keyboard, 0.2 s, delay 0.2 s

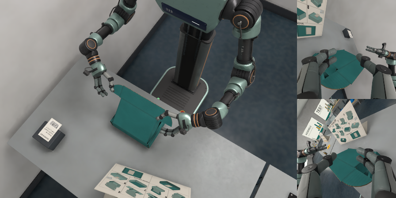R -235 1099 502, 39 41 -83, -71 70 1, 49, tips 0 -33 145, 12 33 146, -12 33 147. L 22 1099 331, -92 40 2, -30 -71 64, 48, tips 0 33 145, 12 -32 146, -12 -32 146. Base. Camera 1390, -3 92 38, 100 3 0

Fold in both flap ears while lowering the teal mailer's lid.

R> d10 f12 w14 L> d10 f12 w15
